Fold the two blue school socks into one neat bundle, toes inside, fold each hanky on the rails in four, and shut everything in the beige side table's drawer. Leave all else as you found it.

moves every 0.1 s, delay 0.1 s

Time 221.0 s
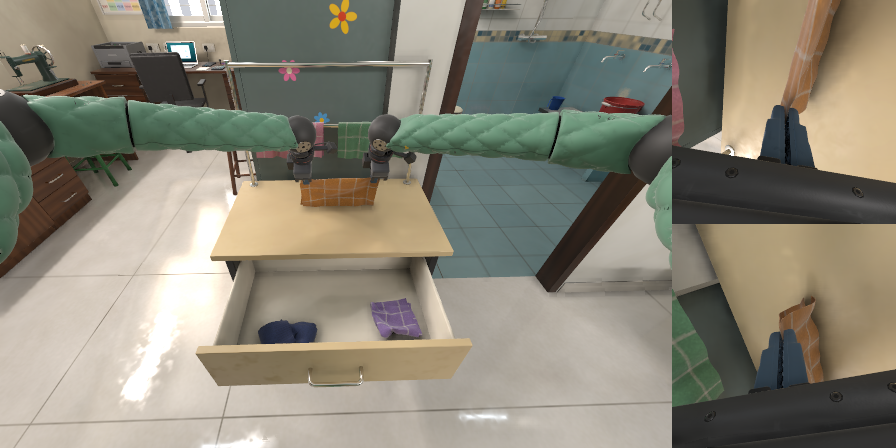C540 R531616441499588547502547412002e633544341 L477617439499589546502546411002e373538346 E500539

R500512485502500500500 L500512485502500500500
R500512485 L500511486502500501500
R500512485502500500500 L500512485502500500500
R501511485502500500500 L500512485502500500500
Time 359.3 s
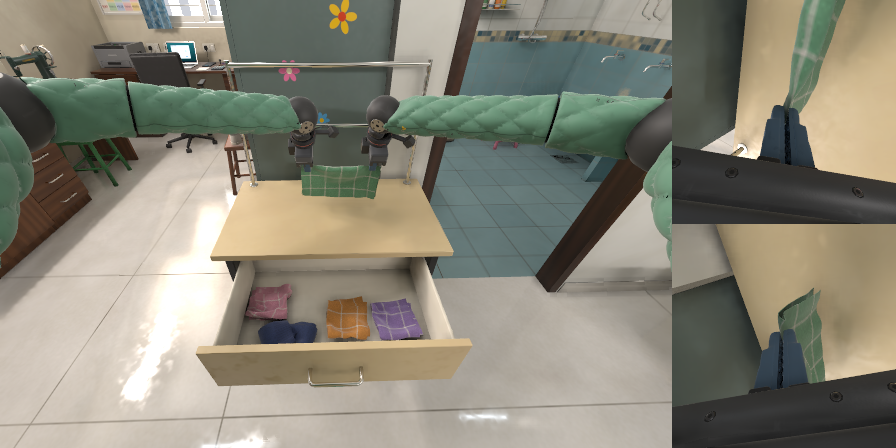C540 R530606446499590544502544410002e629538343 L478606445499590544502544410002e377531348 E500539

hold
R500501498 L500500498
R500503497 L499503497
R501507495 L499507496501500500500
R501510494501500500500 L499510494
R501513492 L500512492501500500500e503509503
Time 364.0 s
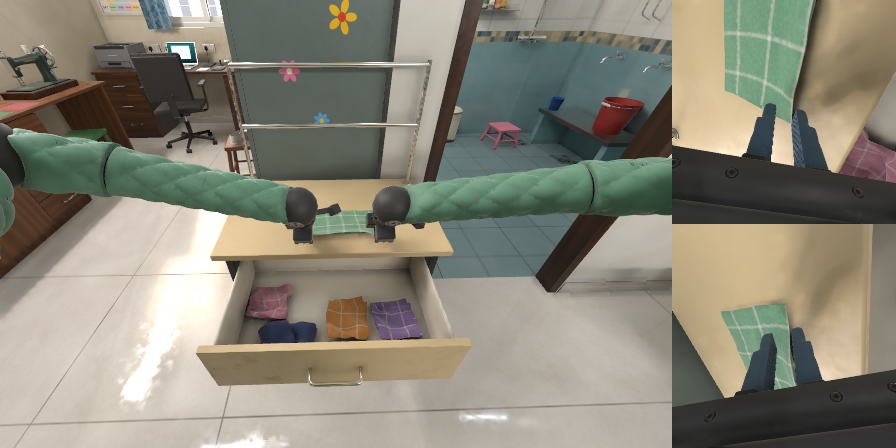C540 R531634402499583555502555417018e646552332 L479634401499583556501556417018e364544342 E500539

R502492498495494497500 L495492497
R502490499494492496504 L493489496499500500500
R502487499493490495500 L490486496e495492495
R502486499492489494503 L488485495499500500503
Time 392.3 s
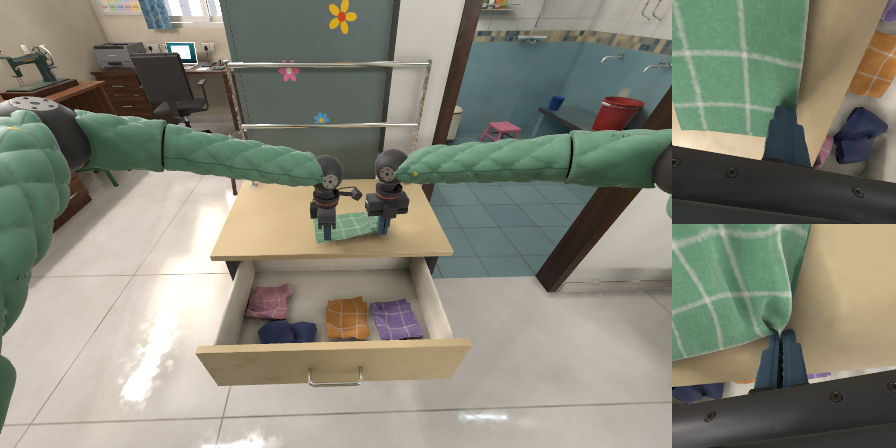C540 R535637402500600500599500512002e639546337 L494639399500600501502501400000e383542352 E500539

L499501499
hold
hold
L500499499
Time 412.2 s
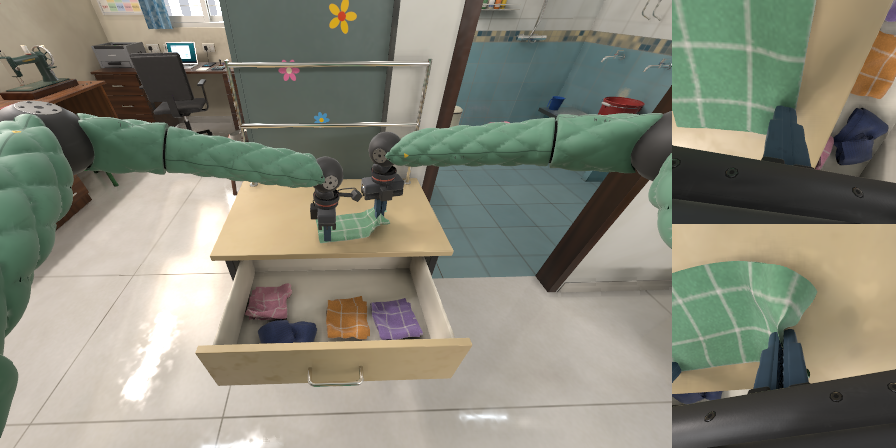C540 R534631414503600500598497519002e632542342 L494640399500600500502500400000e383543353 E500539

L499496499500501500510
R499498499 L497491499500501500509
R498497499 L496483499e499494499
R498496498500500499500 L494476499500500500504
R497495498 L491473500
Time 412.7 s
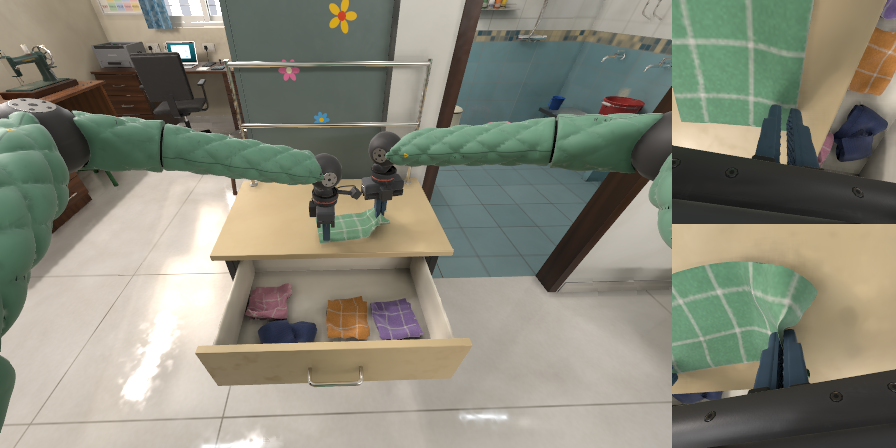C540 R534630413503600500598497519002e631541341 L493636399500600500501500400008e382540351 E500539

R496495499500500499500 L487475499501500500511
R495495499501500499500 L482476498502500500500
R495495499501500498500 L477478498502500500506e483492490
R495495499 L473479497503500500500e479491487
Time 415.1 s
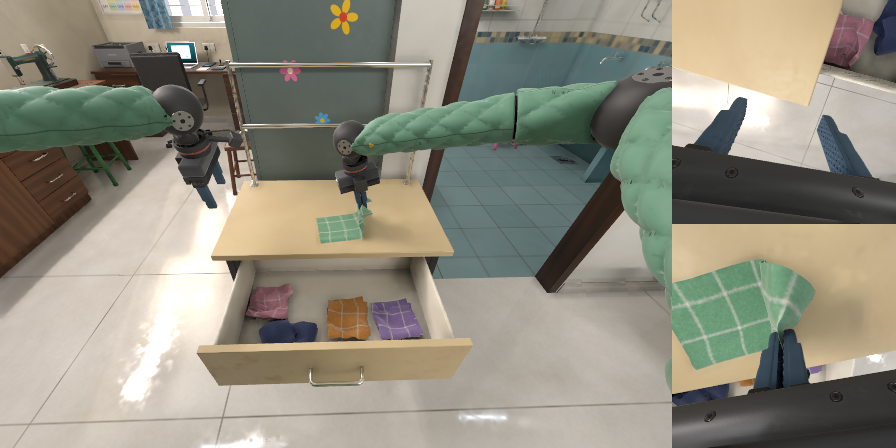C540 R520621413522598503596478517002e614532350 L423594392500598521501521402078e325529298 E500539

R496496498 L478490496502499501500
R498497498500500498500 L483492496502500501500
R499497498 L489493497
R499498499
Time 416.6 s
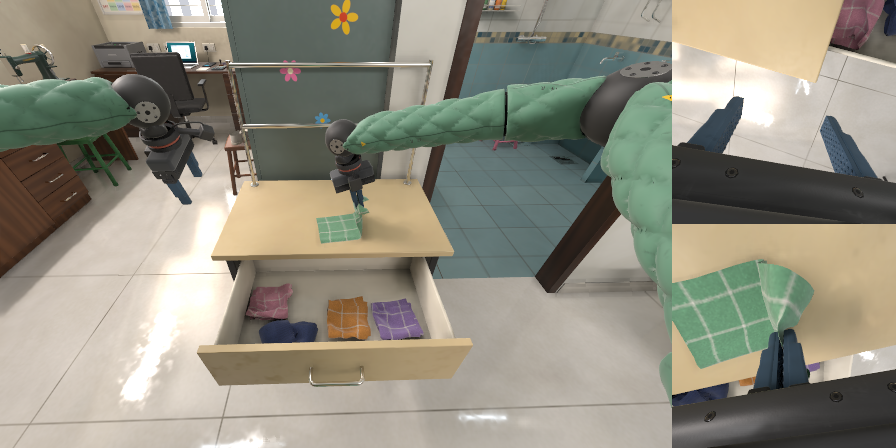C540 R519620413525597503595475517002e612530351 L414590390500597524502524403081e321531291 E500539

hold
hold
R499499498501500499500
R497500498501500497500
R495501498501500495500
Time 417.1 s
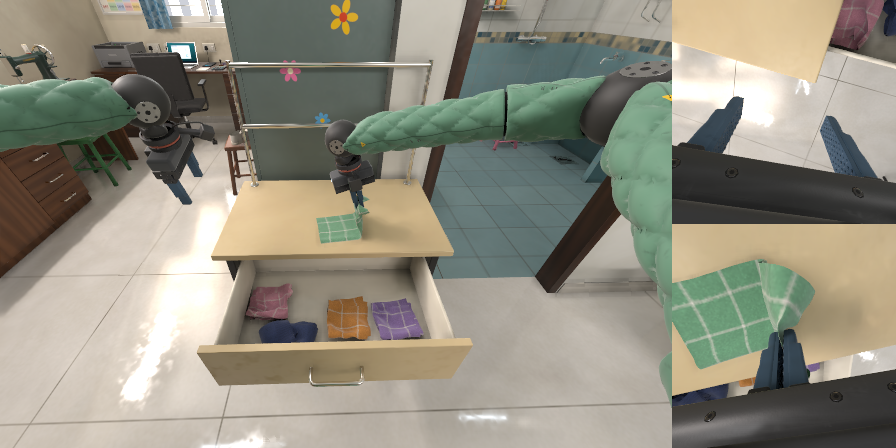C540 R518620413526596504595473517002e610530352 L414590390500597524502524403081e321531291 E500539

R493502498502500493500
R491503498502500492500
R489503498502500491500
R490504499502501490500
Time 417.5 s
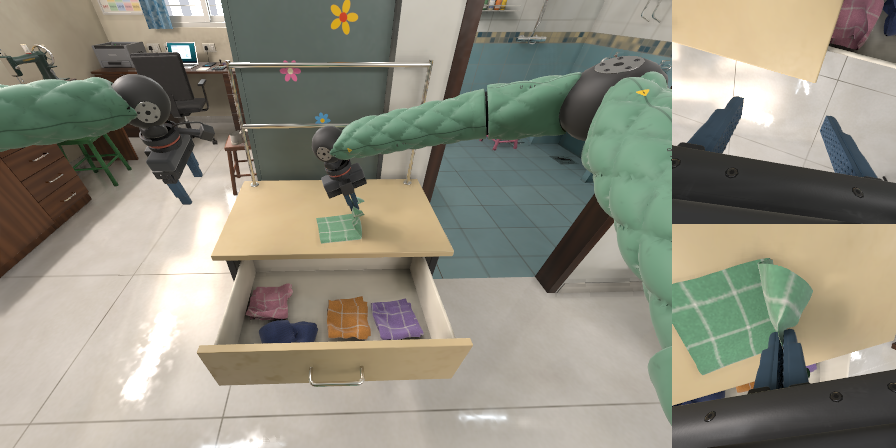C540 R514622412537593506591463516002e601529355 L414590390500597524502524403081e321531291 E500539

R490504498503501490500 L502498499
R490505497502500490500
R491505498502500490500
R491506498502500491500
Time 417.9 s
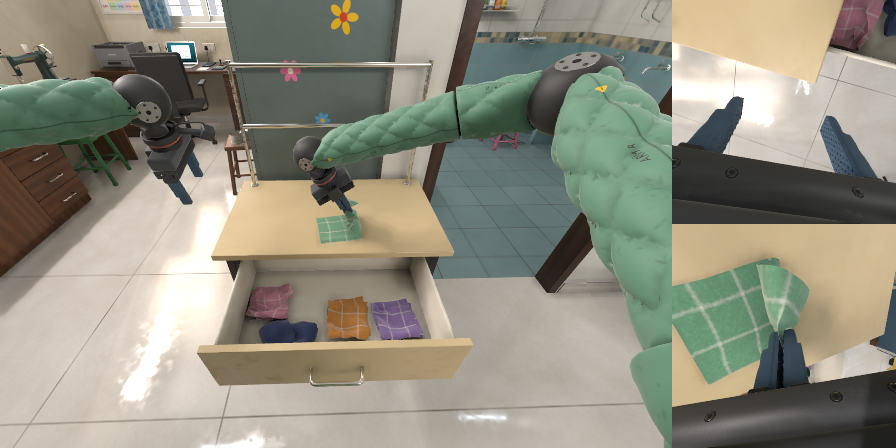C540 R510625412550586508585449514002e589528358 L414590390500597524502524403081e321531292 E500539

R490505498502500492500
R491506498502500492500
R492507498502500492500
R491508498502500492500
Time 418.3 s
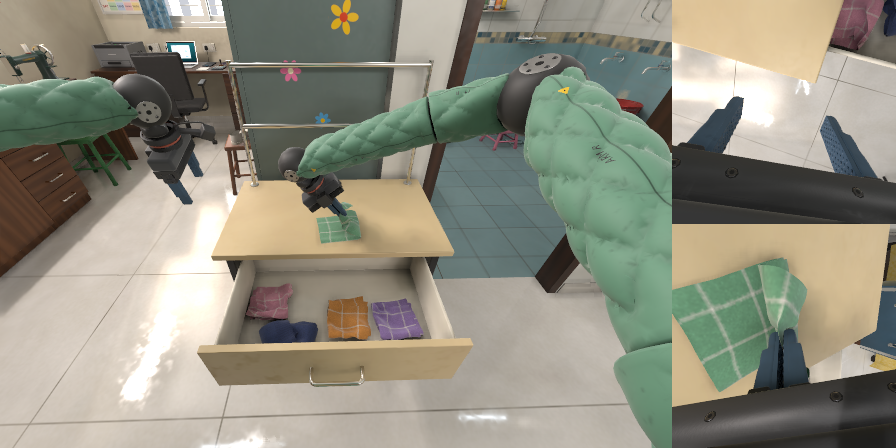C540 R506628412560579510578439513002e579529360 L415590390500597524502524403081e322531292 E500539

R492508498502500492500
R492508498501500492500
R492509498501500492500
R493508498501500493500
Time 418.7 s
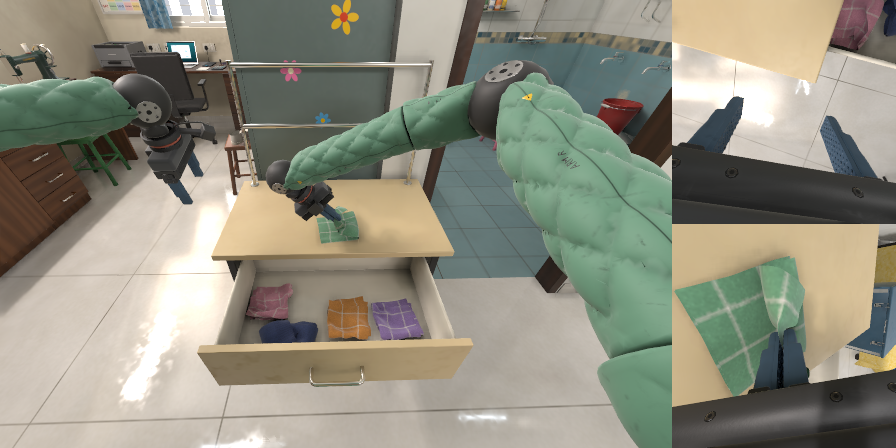C540 R502632411569572511571430512002e568532362 L415590390500597524502524403081e322531292 E500539

R494507498502500494500
R496504498501500495500
R499503499501500496500
hold
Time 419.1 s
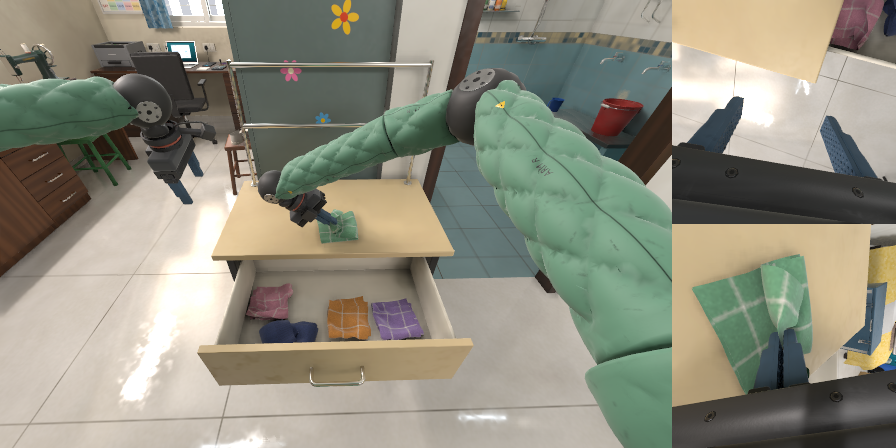C540 R500635411574566512565425510002e562534362 L415590390500597524502524403081e322531292 E500539

hold
hold
R499498498500500500511
R497498498500500500517
R496498498
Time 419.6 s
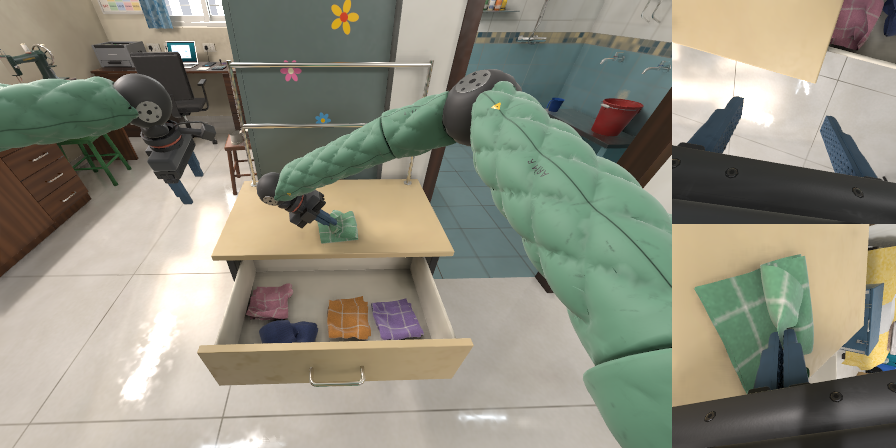C540 R499635411574566513565425510013e560534362 L415590390500597524501524403081e322531292 E500539

R497497498
R495498498
R493498498
R492499497
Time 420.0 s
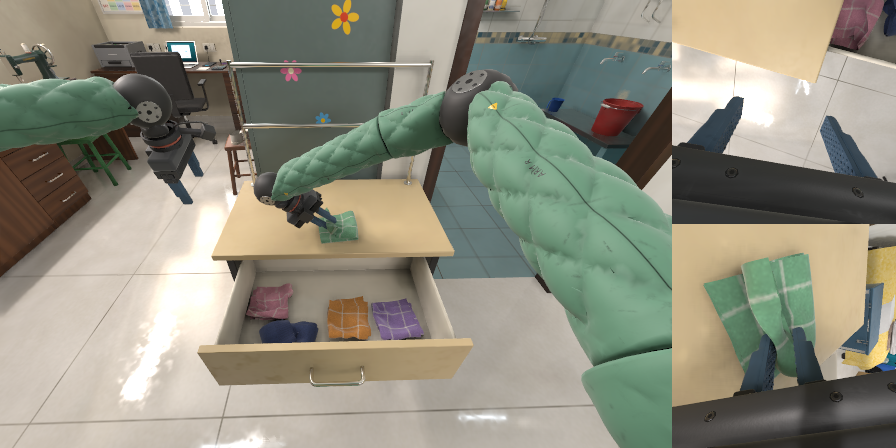C540 R497635411574566513565425510019e559535362 L415590390500597524502524403081e322531292 E500539

R491499497
R490500497
R489500497
R489500497
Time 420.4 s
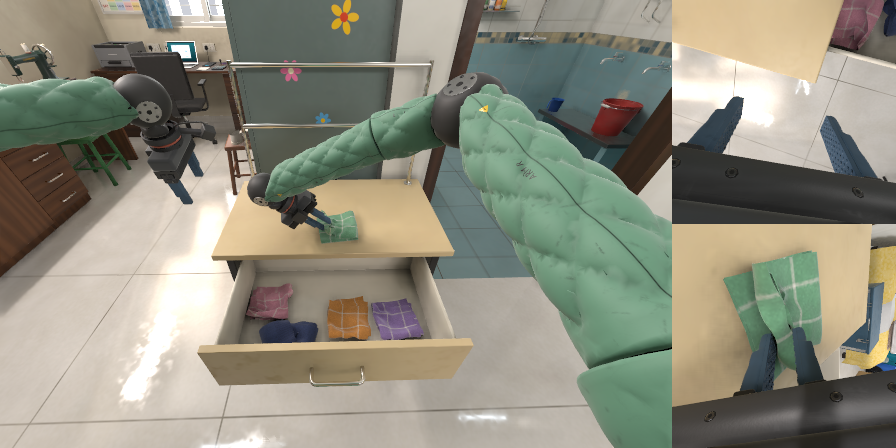C540 R493635410574566513565425510019e555536362 L415590390500597524502524403081e322531292 E500539

R489499497
R490498497
R489497497500500501500
R488495497499500504500
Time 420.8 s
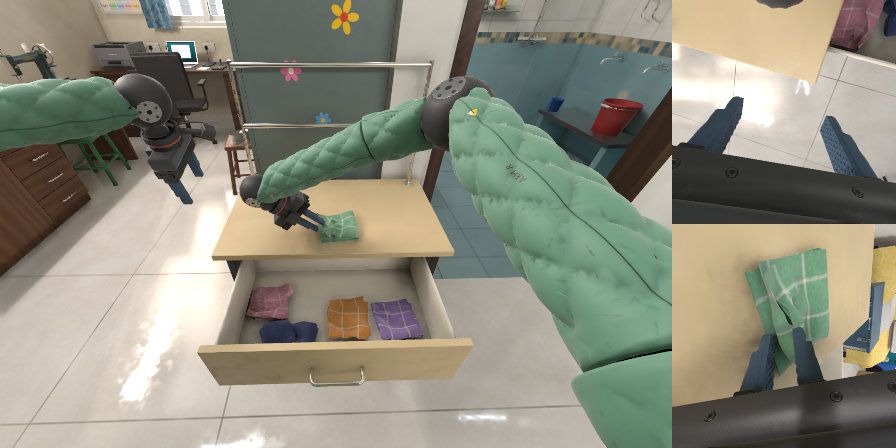C540 R488635409574566513565425510019e551537362 L415590390500597524502524403081e322531292 E500539

R488491497499500507500
R492485498498500511500e509497500
R497481498498500514500e519493500
R501481499498500513500
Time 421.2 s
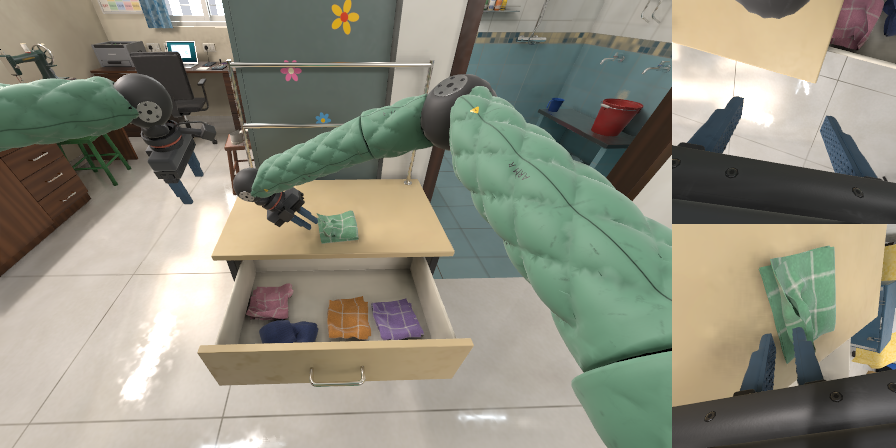C540 R484631408566574511573433512019e557533362 L415590390500597524502524403081e322531292 E500539

R504487499498500510505
R507486500498500511500
R511484501498500514503
R515483502497500516500
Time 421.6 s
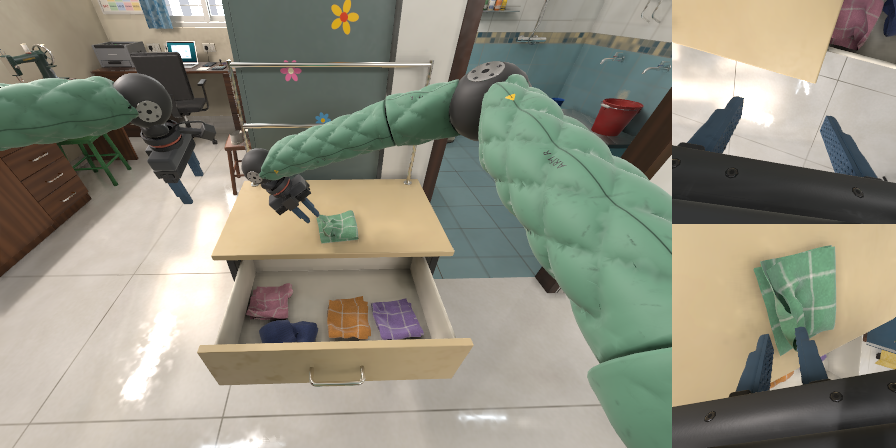C540 R485625409552585509584447514027e570531361 L415590390500597524502524403081e322531292 E500539

R518485502497500517504
R519491502497500516500
R521496502497500515505
R524499503498500513500
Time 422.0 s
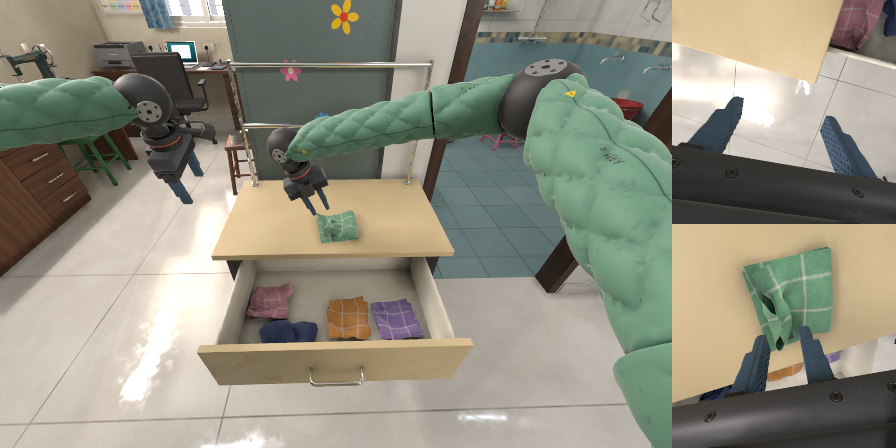C540 R492621410531595506594468516036e590532359 L415589390500597524501524403081e321531292 E500539

R527499504498500512504
R530500504498500511500
R533501505498500511504
R534501505498500511500
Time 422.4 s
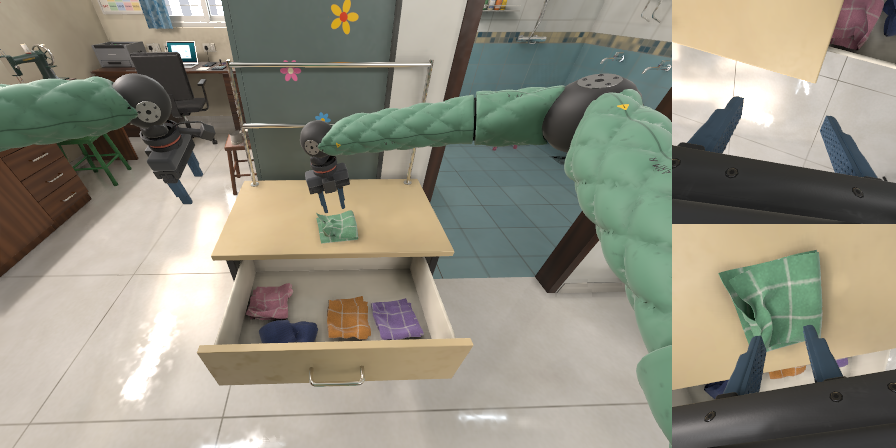C540 R503621412515599503597485516044e608537354 L414590390500597524502524403081e321531292 E500539

R534501504498500510500e534513488
R528501503499500508500
R520500502499500506500
R511500501
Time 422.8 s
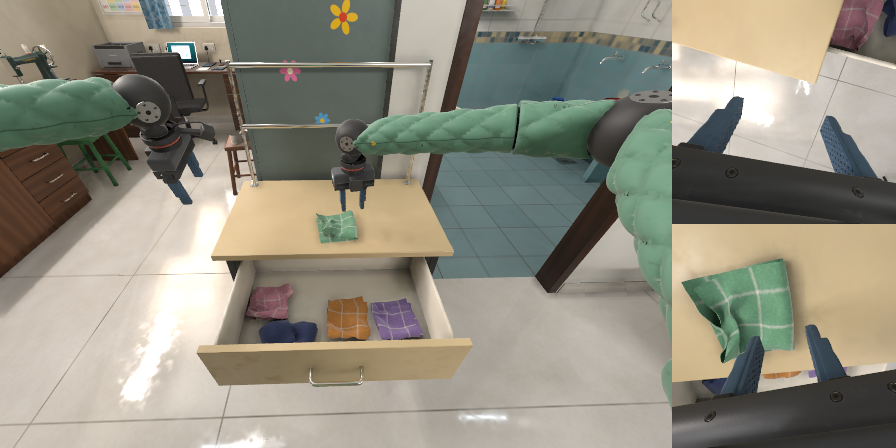C540 R515622414502600501599498517044e622541348 L414590390500597524501524403081e321531291 E500539

hold
hold
hold
R499502497500501500500
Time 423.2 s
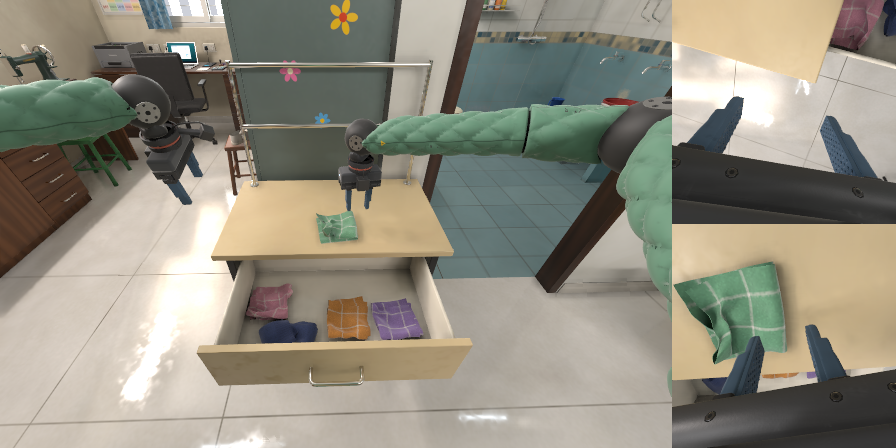C540 R517622414500600500599500517044e623541348 L414590390500597524502524403081e321531291 E500539

R497505496500502500500
R494509495500503501500
R493511494500503501497
R494513494500503501500
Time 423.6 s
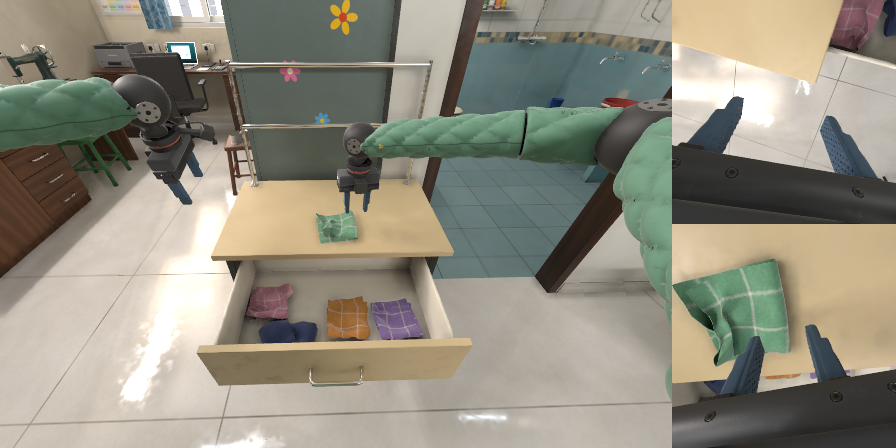C540 R515625413499600500599501513044e621543349 L414590390500597524502524403081e321531292 E500539

R495514496500504500500
R498514498
R500514499501502501500
R501515499
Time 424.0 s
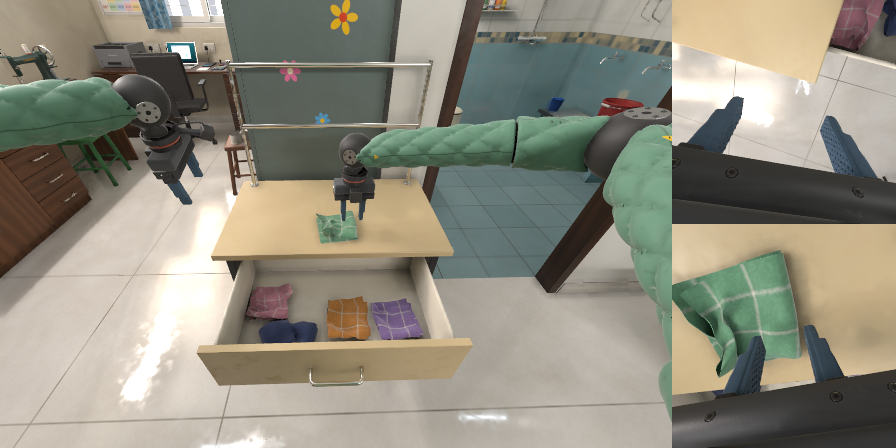C540 R513632412499600500600501509041e620547349 L414590390500597524502524403081e321531291 E500539

R501515498
R501512499500500500500
R501508499
R501504499
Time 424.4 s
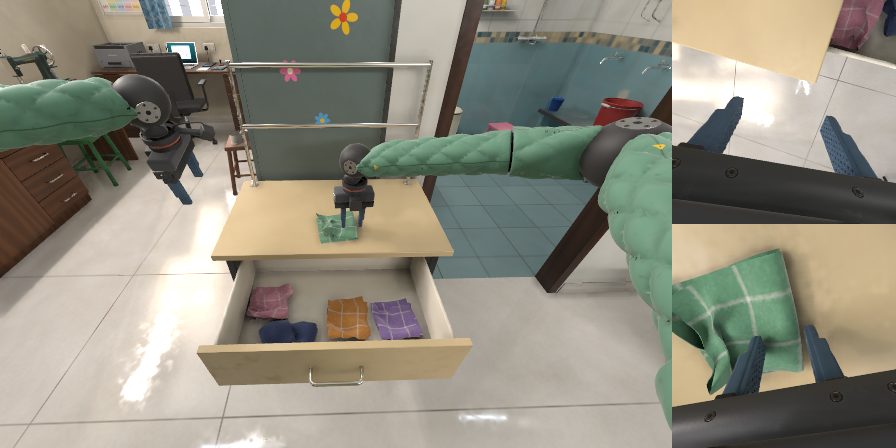C540 R513638412499600500600501508041e620550350 L414590390500597524502524403081e321531291 E500539

hold
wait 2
R501499499
R501501499
hold
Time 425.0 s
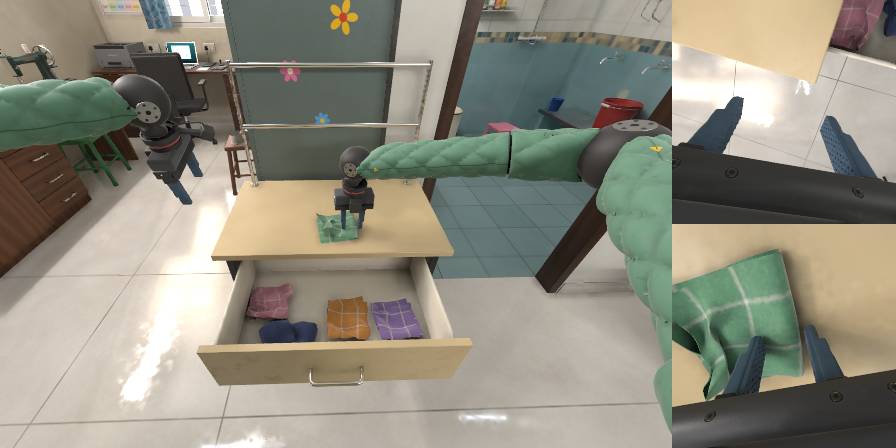C540 R513639412499600500600501509041e620550350 L414590390500597524502524403081e321531291 E500539

R500501499
R500501499
R501502499
R501501499500500500495
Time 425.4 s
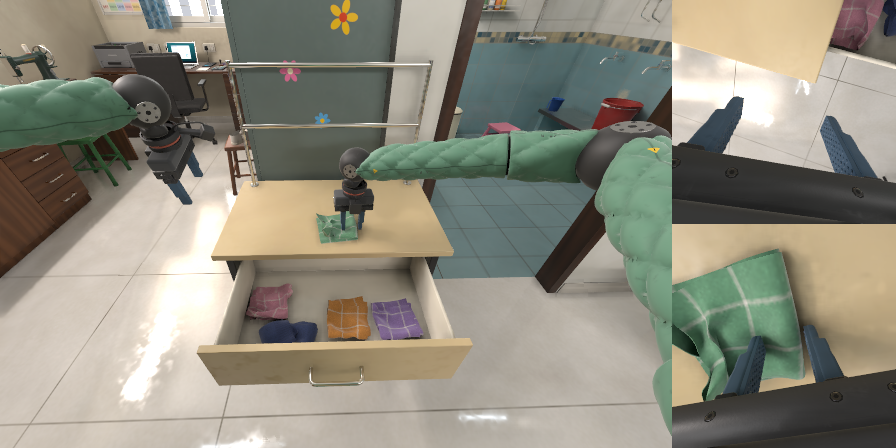C540 R513640412499600500600501509041e620551350 L414590390500597524502524403081e321531291 E500539

R500501499
R498501499500500500491
R498501499
R499501499500500500493
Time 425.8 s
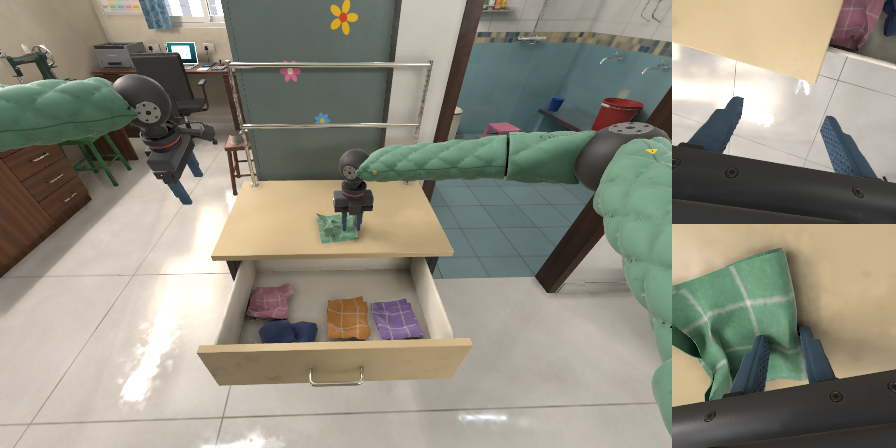C540 R512641412499600500600501508032e619551350 L414590390500597524502524403081e321531292 E500539

R499501499
R499501498500500500496
R498501498
R498501499500500499495
